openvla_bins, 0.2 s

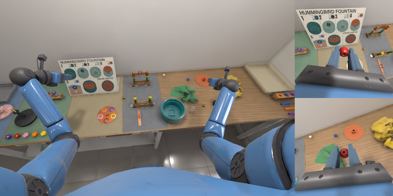R 448 -121 859, 7 -27 96, 100 7 -5, 26. L -458 -121 704, 13 -17 98, 98 19 -10, 26. Base. Camera 891, 0 -56 -83

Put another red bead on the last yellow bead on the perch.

93 137 128 128 119 114 0 160 136 143 113 127 138 0 128 128 128
